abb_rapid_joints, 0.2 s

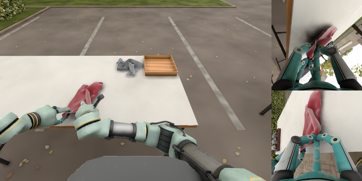R joints 48 -11 -77 96 32 -102 -96, 480 240 890, 71 38 -59, -46 -38 -80, 2, tips 0 -9 144, 7 4 144, -8 6 145. L joints 41 82 -68 127 -163 38 117, 475 343 883, 72 -26 -64, 50 83 24, 0, tips 0 4 148, 9 -8 149, -6 -4 148. Torso joints 360. Base. Head 0 45. Camera 106 4 1397, 71 0 -71, 0 -100 0
T_ROB_R: MoveAbsJ [47.7,-10.8,-77.2,96.2,31.7,-101.8,-96.1], vmax, fine, tool0;
T_ROB_R: g_MoveTo 1.9;
T_ROB_R: Set_thumb [0.0,-9.2,144.0];
T_ROB_R: Set_index [6.6,4.0,143.6];
T_ROB_R: Set_middle [-8.3,5.5,144.6];
T_ROB_L: MoveAbsJ [40.6,81.5,-67.9,126.5,-163.0,38.1,116.8], vmax, fine, tool0;
T_ROB_L: g_MoveTo 0.0;
T_ROB_L: Set_thumb [0.0,4.2,148.1];
T_ROB_L: Set_index [9.4,-8.1,148.9];
T_ROB_L: Set_middle [-6.1,-4.1,147.9];
Set_torso [360.2];
Set_base [0.0,0.0,0.0];
Set_head [0.1,44.9];

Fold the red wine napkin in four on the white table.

T_ROB_R: MoveAbsJ [46.2,-10.8,-78.3,97.1,30.5,-102.7,-95.1], vmax, fine, tool0;
T_ROB_R: g_MoveTo 0.0;
T_ROB_R: Set_thumb [0.0,-0.3,139.1];
T_ROB_R: Set_index [-4.6,-2.9,136.3];
T_ROB_R: Set_middle [5.6,-3.3,135.5];
T_ROB_L: MoveAbsJ [28.6,81.7,-57.7,127.7,-165.7,38.2,117.5], vmax, fine, tool0;
T_ROB_L: g_MoveTo 11.7;
T_ROB_L: Set_thumb [0.0,-12.6,138.3];
T_ROB_L: Set_index [-12.0,7.1,134.0];
T_ROB_L: Set_middle [13.3,7.2,134.2];
Set_torso [359.3];
Set_base [-0.1,-0.1,0.0];
Set_head [0.2,44.9];
